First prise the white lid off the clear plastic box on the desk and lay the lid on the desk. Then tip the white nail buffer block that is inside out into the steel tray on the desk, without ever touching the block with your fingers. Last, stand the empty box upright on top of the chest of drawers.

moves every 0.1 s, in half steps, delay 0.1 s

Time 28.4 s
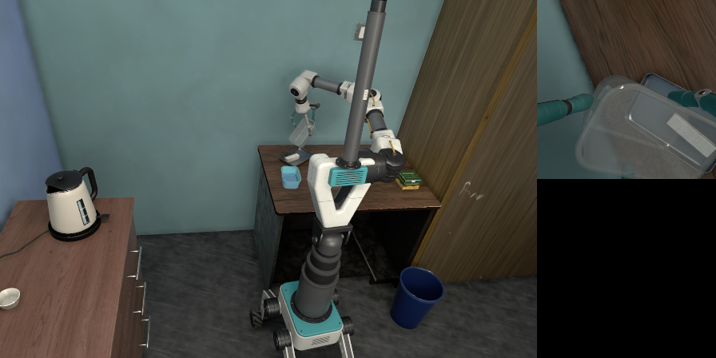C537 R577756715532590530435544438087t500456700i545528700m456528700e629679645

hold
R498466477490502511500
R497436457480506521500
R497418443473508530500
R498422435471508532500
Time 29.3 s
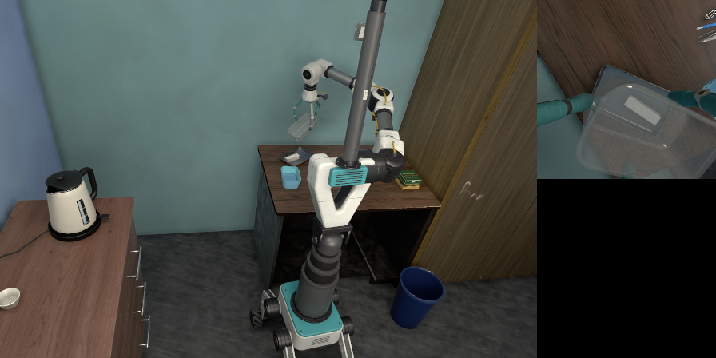C537 R574739697504600504422506438087t500456700i545528700m456528700e645676644

R488486423472508534500
R486498423472510534500e566538494
R484510421472510536500
R482516424474508534500
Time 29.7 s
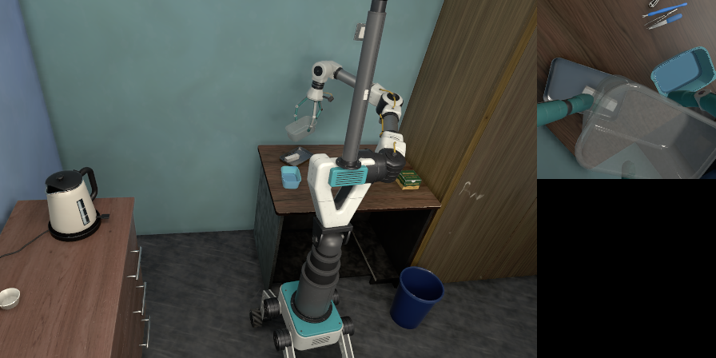C537 R571738685486599490420483442087t500456700i545528700m456528700e656682643

R487514443482506523500
hold
hold
R497498495498500502500
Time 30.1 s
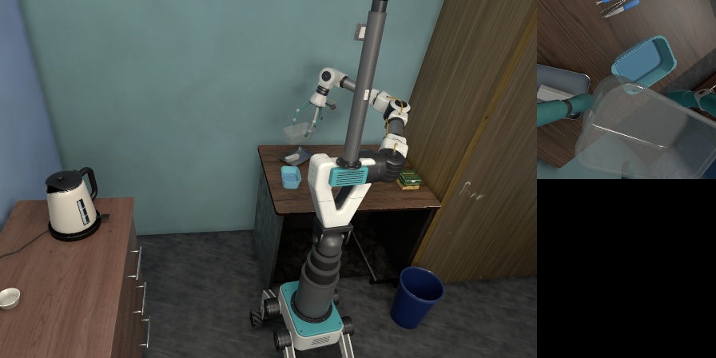C537 R568740676473595482422468447087t500456700i545528700m456528700e662687642

hold
hold
B499501503
B497505512
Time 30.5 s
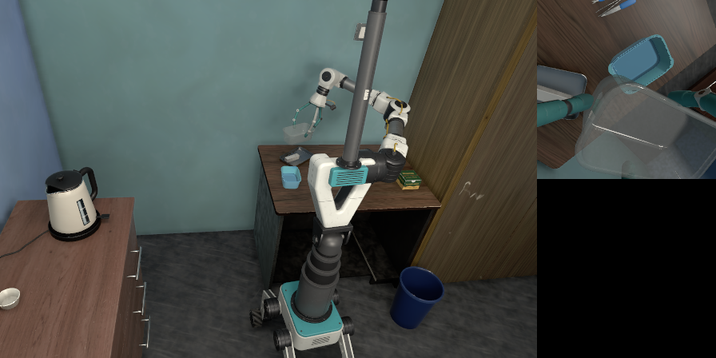C537 R568740675473594481422467447087t500456700i545528700m456528700e662687642

B494509525
B490514538
B487518550
B485522560
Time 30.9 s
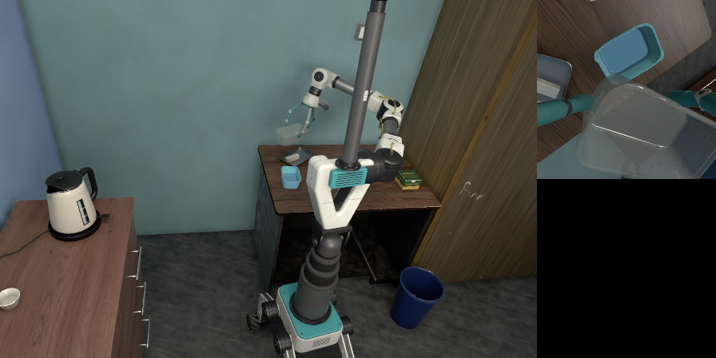C537 R548740667475594478428467439087t500456700i545528700m456528700e644687644

B483523567
B481525571
R503496496502500500500 B481525574
B481525575
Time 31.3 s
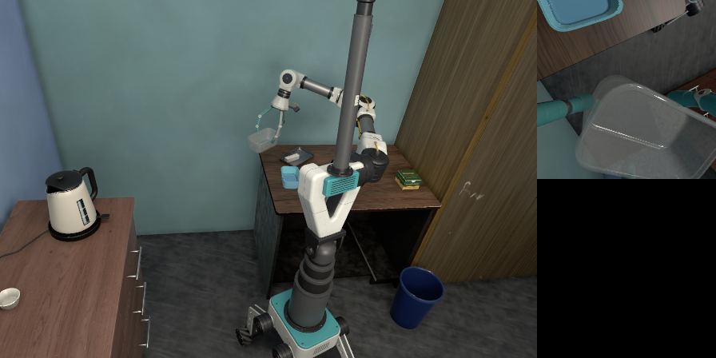C537 R510740643481594474443467425087t500456700i545528700m456528700e609687642

B481524572
B482523567
B484520559
B487517550
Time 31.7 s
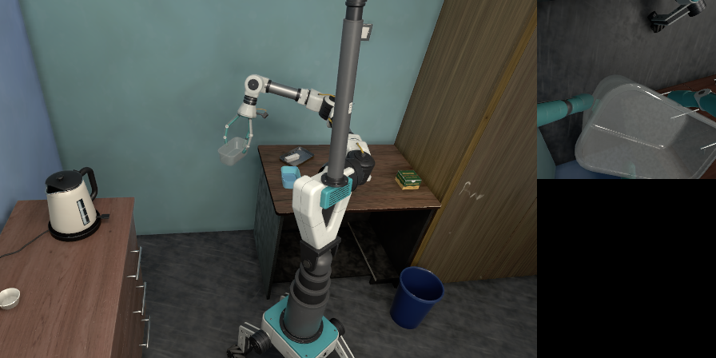C537 R480740614486595471459468415087t500456700i545528700m456528700e578687634

B491514539
B494509526
B497504512
B500503507
